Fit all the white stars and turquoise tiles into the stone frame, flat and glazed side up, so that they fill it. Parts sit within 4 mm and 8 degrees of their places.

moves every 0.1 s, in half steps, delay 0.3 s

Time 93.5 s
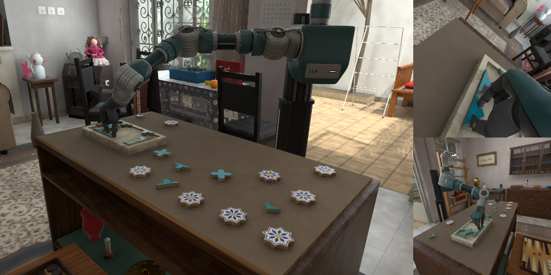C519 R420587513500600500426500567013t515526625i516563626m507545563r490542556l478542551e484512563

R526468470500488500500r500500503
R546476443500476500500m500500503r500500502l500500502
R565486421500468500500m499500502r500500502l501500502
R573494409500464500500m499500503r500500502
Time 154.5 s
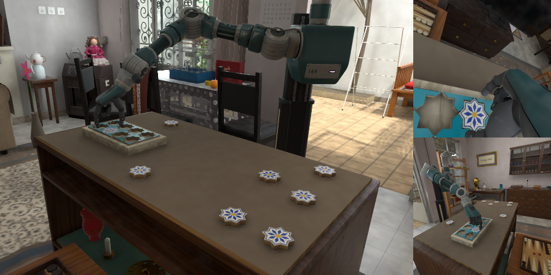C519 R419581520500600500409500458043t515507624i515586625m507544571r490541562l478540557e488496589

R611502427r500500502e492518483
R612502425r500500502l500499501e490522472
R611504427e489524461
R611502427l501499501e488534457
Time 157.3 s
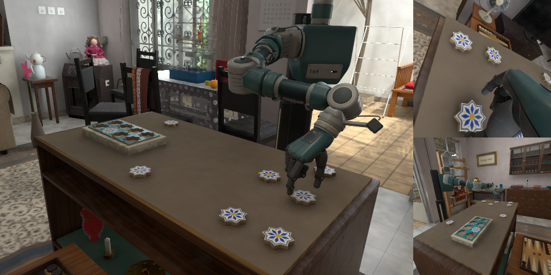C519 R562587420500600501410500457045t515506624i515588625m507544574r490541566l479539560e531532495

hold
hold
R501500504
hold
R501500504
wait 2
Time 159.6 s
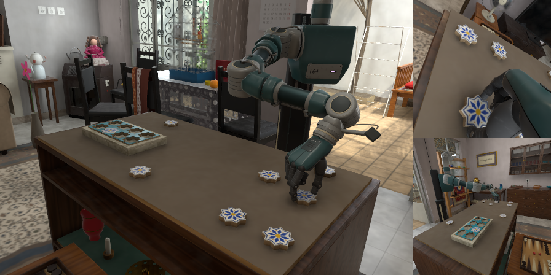C519 R563592422500600501411500455030t515514624i515575625m507544573r490540565l479539559e531535496

R499464504m500500497r500500497l500500498
R482446518m500500497r499500497l500500498
R460442536
R431456557m500500497r500501498l500501498
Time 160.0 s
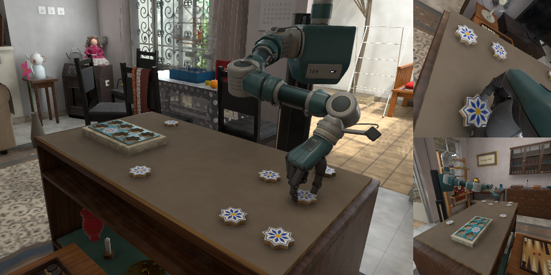C519 R563589421500600500411500455029t515515624i515575625m507544569r491540561l480540555e530533496

R411478574
R400494583
R400500583m500501498r499501499l500501499
R400500583
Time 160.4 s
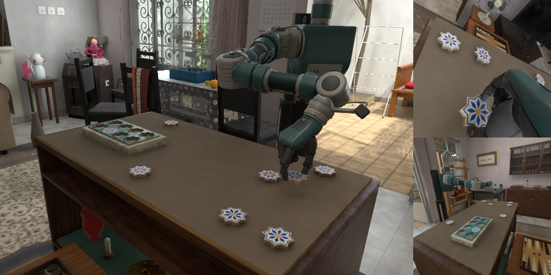C519 R552579430500600500411500455029t515515624i515575625m507544565r490541558l479540552e515529505

R403500582
R402500584500502500500t500513499r500501499l500501499
R400500583
R398500583
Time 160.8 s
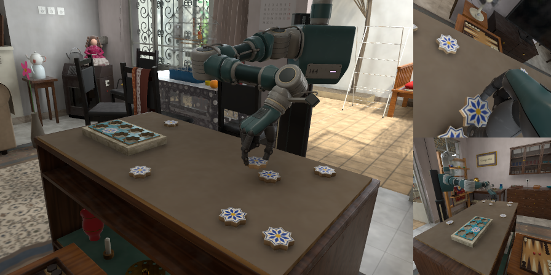C519 R531579448500600500411500455030t515515624i515575625m507545563r490542557l478541551e497525525

R401500581
R401500581
R400500583
R400500583
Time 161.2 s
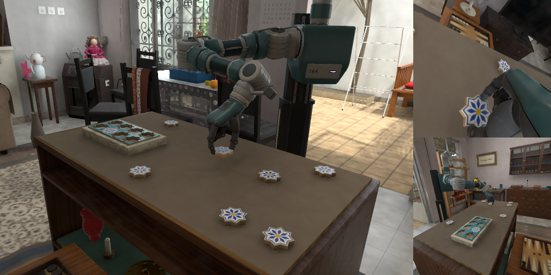C519 R512579463500600500410500456030t515515625i515575625m507545563r490542556l478542551e488520543

R400500583
R400500583
R400500583e515462592
R401500581
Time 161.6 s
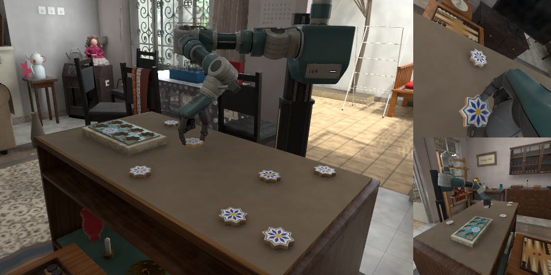C519 R490579480500600500410500456030t515515625i515575625m507545563r490542556l478542551e484510567

R403502580500502500500
R416506573
R431508559
R453512538
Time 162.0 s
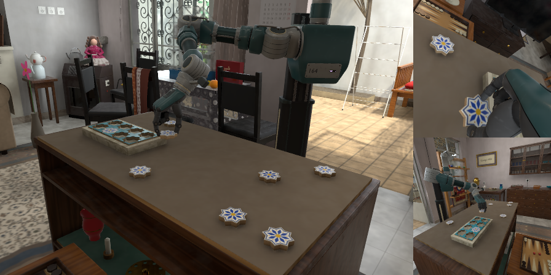C519 R466579500500600500410500456030t515515625i515575625m507545563r490542556l478542551e488499591

R472516523
R489514509
hold
hold
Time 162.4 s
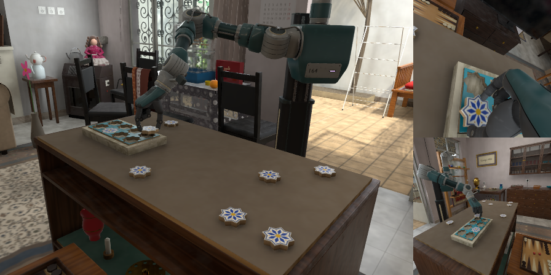C519 R453581511501600500410501456030t515515625i515575625m507545563r490542556l478542551e490496596

hold
R502500501
hold
R502504501
R502508499
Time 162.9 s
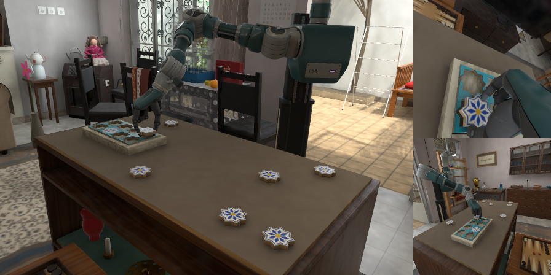C519 R452582511500600500410500456030t515515625i515575625m507545563r490542556l478542551e490496596

R502512499
R502512499
R502508501
R502504501
hold
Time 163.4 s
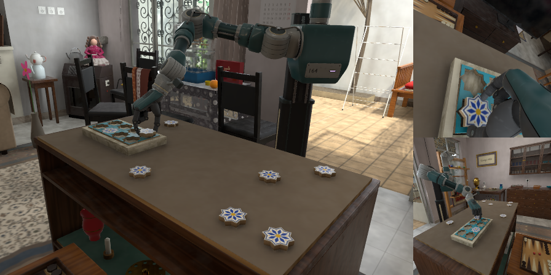C519 R452584511500600500410500456030t515515625i515575625m507545563r490542556l478542551e489497595

hold
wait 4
R502500501500502500500t500507499i501493499
Rt500499500i500499500
Ri500501500
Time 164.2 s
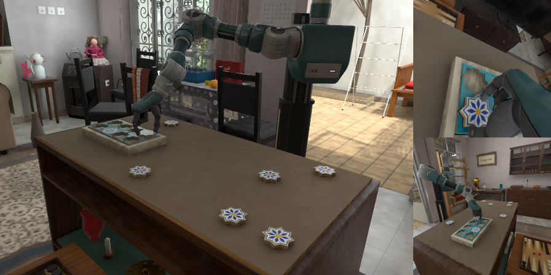C519 R452585511500600500410500456030t515515625i515575625m507545563r490542556l478542551e489497594

Rt500499500i500502500
Rt500499500i500502500
Rt500496500i500506500m500499503r500499502l500499501
Rt500498500i500505500m500499507r500497503l501497503
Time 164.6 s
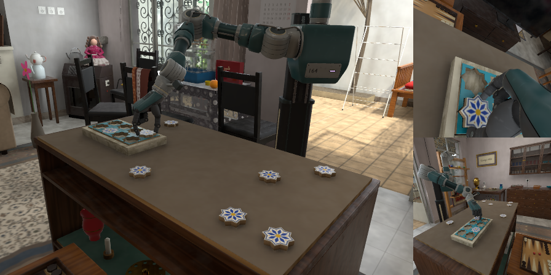C519 R452584511500600500410500457032t514513625i515576625m507545563r490542556l478542551e489497594

Rm500498507r500498506l500499504
R502498499t500499500i500503500m500500506r500499504l500499503e501506504
R507486498t500495500i500506500m500500505r500500503l500499506
R514474494r500500502
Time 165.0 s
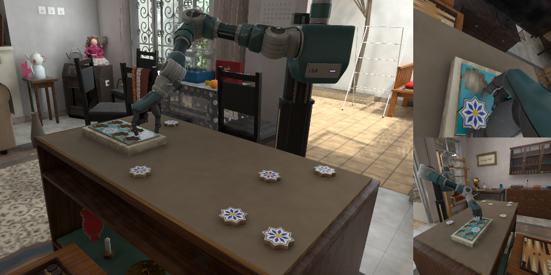C519 R452584511500600500410500457037t514511625i515581625m507543569r490540559l478540553e489497594

R540478478499496502500t501496500r500500502
R569490458500492500500r500500502l501500501
R590500443500490500500r500500502
R602502436500490500500r500500502e484524454
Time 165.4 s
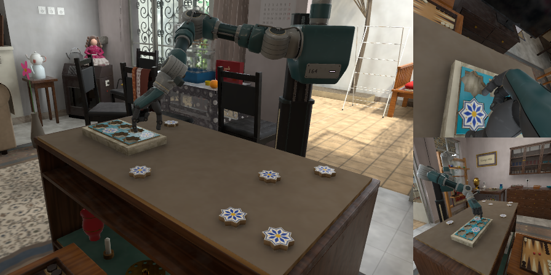C519 R455580509500600500410500456044t514506625i515587625m507543574r490540563l478539559e489497595

R608502432500490500500e482532447
R608502432500490500500e483536437
R610502432500490500500
R610502432500488500500
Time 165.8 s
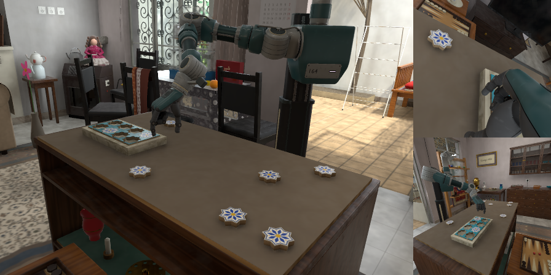C519 R476580496500600500413500450045t515505625i515587625m507543574r490540565l479539559e486502586

R610502432500488500500
R609502434500490500500
R609500434500490500500
R607500434500490500500
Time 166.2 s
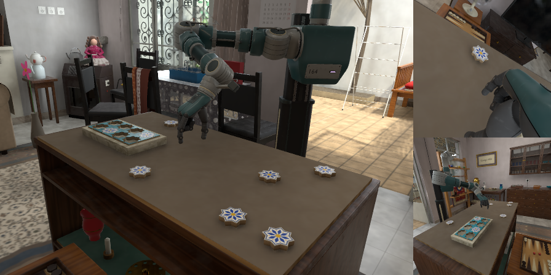C519 R498580481500600500418500443045t515505625i515587625m507543574r490540566l479539559e484510568

R607500434500490500500e524538397
R609502434500488500500e536534394
R607502436500488500500e543530398
R604506439500490500500
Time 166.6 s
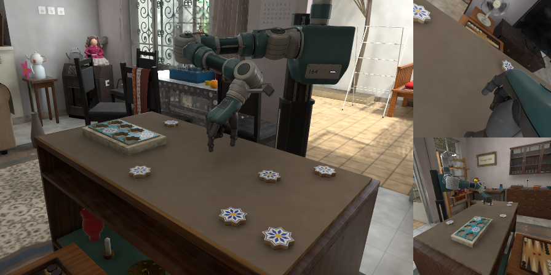C519 R521580467500600500422500437045t515505625i515587625m507543574r490540566l479539559e487520546

R589516447500492500500
R571526458500492500500
R545530476
R522528490498498499500
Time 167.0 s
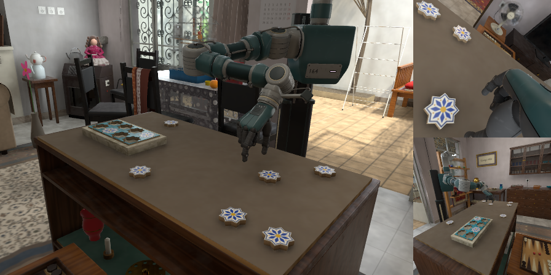C519 R540581454500600500427500432045t515505625i515587625m507543574r490540566l479539559e495525529

R509520498
hold
hold
R501500502
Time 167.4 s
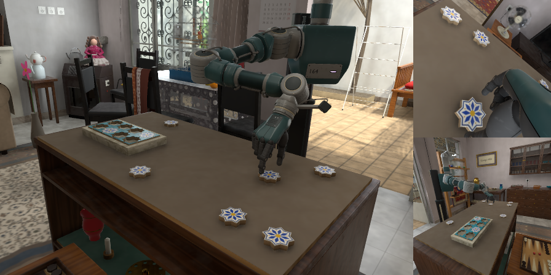C519 R548587449500600501429500430045t515505625i515587625m507543574r490540566l479539559e501530520

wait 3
R501500502
hold
hold
R499510502500498500500t499503500i500495500
R499520502500496500500
R499524502t500503500
R499522502t500503500i500495500
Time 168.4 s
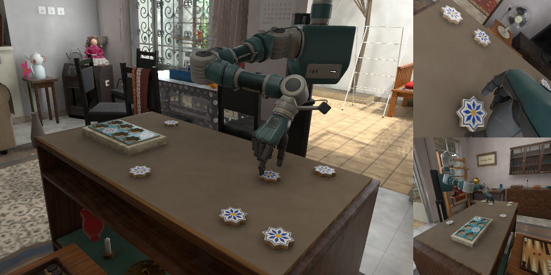C519 R548587449500600500429500430045t515505625i515587625m507543574r490540566l479539559e501530520

R501514502i500495500
Rt500503500i500495500
Rt500503500i500495500
Rt500503500i500495500
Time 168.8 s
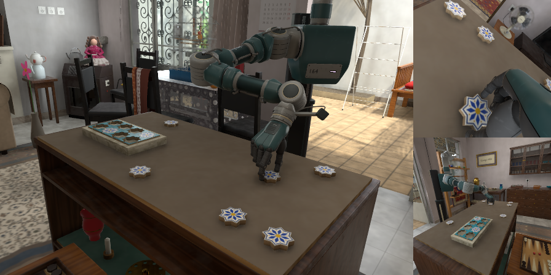C519 R547592449500600500430500429037t515510625i515579625m507543574r490540566l479539559e501532520

Rt500504500i500495500
Rt500499500i500499500
Rt501504499i501495499
Rt501509499i501490498m500500497r500501498l500500498
